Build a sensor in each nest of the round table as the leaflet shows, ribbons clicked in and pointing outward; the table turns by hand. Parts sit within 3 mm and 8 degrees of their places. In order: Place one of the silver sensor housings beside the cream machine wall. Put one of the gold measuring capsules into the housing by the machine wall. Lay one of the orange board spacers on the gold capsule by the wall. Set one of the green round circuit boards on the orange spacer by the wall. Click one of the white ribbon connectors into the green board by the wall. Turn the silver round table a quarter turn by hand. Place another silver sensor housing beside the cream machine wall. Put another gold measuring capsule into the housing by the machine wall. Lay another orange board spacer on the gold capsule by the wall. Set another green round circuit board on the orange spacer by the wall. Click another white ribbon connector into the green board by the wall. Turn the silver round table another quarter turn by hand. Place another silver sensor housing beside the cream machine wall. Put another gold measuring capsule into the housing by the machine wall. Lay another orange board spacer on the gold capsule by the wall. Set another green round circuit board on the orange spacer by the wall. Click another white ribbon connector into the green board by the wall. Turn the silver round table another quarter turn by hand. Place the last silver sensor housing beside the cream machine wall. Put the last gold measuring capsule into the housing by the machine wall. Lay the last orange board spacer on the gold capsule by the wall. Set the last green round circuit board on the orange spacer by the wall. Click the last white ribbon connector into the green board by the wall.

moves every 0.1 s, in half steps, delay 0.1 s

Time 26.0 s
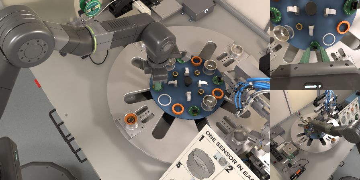C559 R512712380500600500510500401033e437609347

R498514499
R498508499
hold
R497500497
R498500499500500500468
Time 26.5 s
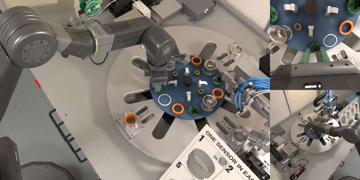C559 R512714380500600500510500401033e437610347

R498498499
hold
hold
hold
hold
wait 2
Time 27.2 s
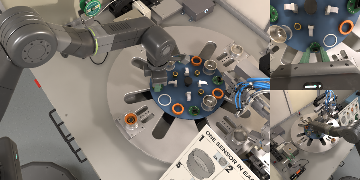C559 R512715380500600500510500401025e437610347

hold
hold
R500496497
R500478497500498500500
R495460493500494500500
R482450475500486500500
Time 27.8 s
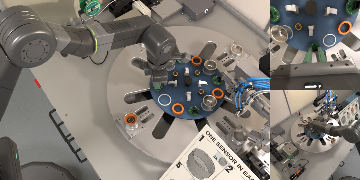C559 R512710380500600500513500401018e436608346

R469450453500476500500
R456466435500470500500
R447486422499470502500
R444496417499470502500
R444500417500468500500
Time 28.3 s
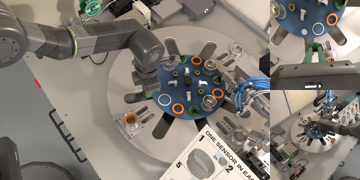C559 R500703362500600500538500408018e426594335

R444500420500470500500
R448502428499472502500
R464512447499480502500
R478520466500488500500
R489514485500494500500
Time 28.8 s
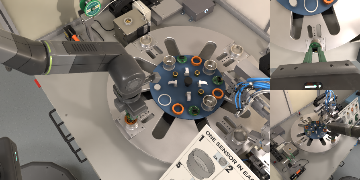C559 R489706345500600500558500418018e421587327

R494502495
hold
hold
hold
R500502500
R498504499
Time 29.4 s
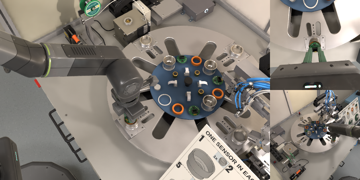C559 R488707345500600500558500419018e421587327

R498506499
R498508499
R498508499
R497508500
R497506500
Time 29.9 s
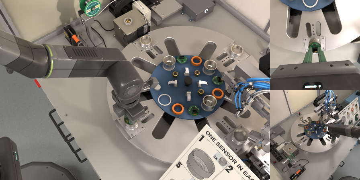C559 R488709345500600500558500419018e422588327

R498502499500500500512
hold
hold
hold
hold
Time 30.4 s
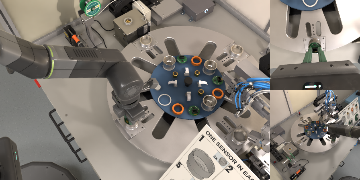C559 R488710345500600500558500419030e422588327

hold
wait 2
R505480507
R514464514500504500497
R534468531500514500500
R554482550500524500500
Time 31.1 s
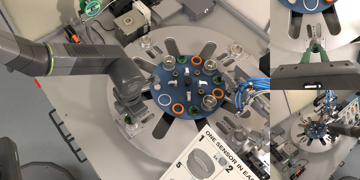C559 R490706346500600500557500418030e421587327

R565494562500528500500
R568498565500530500500
R568498565501532498500
R567498563501532498500
R567500563501532498500
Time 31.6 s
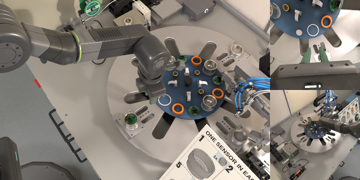C559 R509704365500600500531500405027e434602338

R568500565501530498500
R567502561500528500500
R561506555500528500500
R543516539501524498500
R523522522500516497500
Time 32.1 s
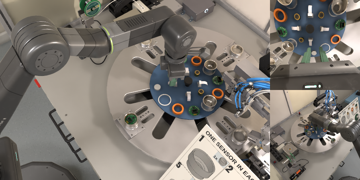C559 R526704380499600500505500400027e444618347

R509516508501508498500
hold
hold
R498498499
R498500499
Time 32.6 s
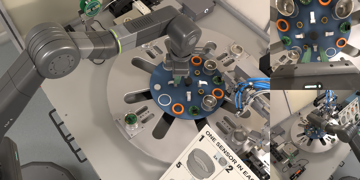C559 R529708383500600500497500400027e447624349

R498512499500502500500
R498526499
R498530499
R498524499
R498516499
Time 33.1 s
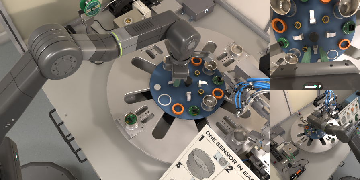C559 R530714384500600500496500400027e448626350

R500508497
R500502497
R498500499
R498498499498500499473
hold
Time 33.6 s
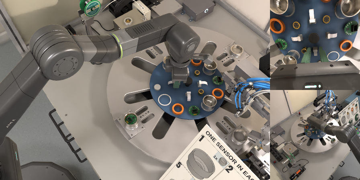C559 R530715384500600500496500400027e448627350

hold
hold
hold
hold
R497496497
R497476497500498500500
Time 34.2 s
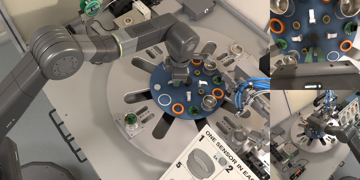C559 R530715383500600499496499400013e448627350

R495454496502494501500
R480438483501484498500
R460436464500476500500
R439454445500470500500
R428482430500468500500
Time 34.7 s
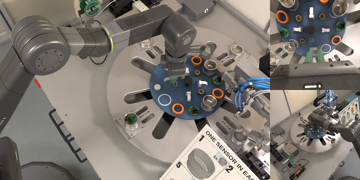C559 R522702376501600500514500401013e440611344

R422496425499468502500
R421498426499470502500
R419498428499470502500
R419498428500468500500
R424500429500468500500
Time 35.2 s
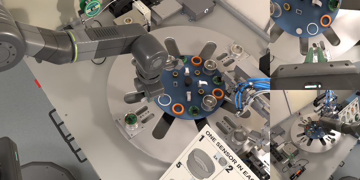C559 R500702356501600500543500410013e426592332

R430502434499472502500
R447512451499480502500
R466520469499486502500
R483514486
R494502495500498500500
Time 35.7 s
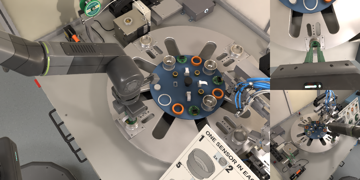C559 R488705345500600500558500419013e420586326

hold
hold
hold
R498502499
R498506499
R500506500
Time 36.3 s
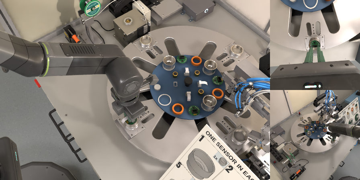C559 R488705344500600500559500419013e420586326

R499506502
R497508500
R498508499
R498508499
R498508499
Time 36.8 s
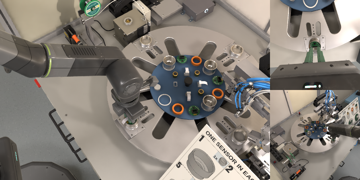C559 R488708345500600500558500419013e421587327

R498508499
R498508499
R498512499
R498516499
R498518499
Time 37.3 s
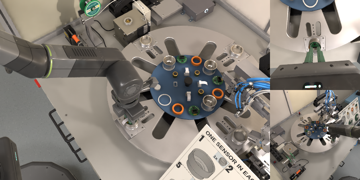C559 R488709345500600500559500419013e422588327

R498518499
R498520499
R500500500500500500500
hold
hold
hold
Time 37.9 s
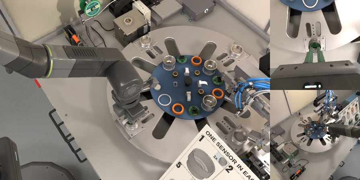C559 R488709345500600500559500419013e422588327

hold
hold
R498498499
hold
hold
hold
hold
R498498499500500500514
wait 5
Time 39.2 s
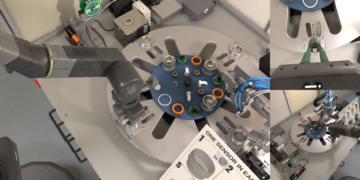C559 R488709345500600500559500419027e422588327

R501492498
R507476498
R528468495500496500500
R557474490500488500500
R583490488500484500489
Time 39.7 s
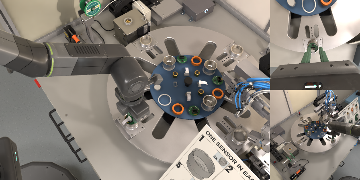C559 R493704344500600500561500421027e422587326

R594502487500482500500
R583522488500482500500
R559550492500482500500
R535566495498486499500
R513562497500492497500
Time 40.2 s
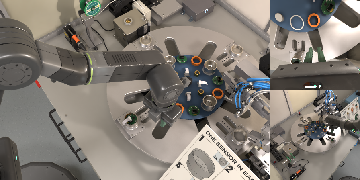C559 R515713341499600500574500432016e440602328

R501548498501496498500
R498534499
R497522500
R497512500
R496506502
